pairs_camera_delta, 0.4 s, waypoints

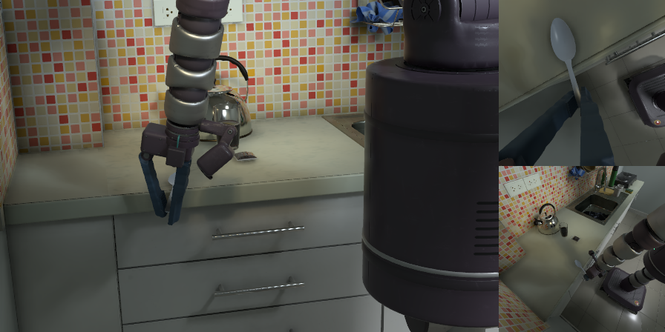R -158 98 1513, -17 87 46, 98 21 -3, 5. Camera 1340, -3 -96 -29

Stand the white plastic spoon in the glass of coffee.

position x=+11 y=-139 z=+45 rotation rx=-13.0 ry=+9.7 rz=+16.3 grip=-5
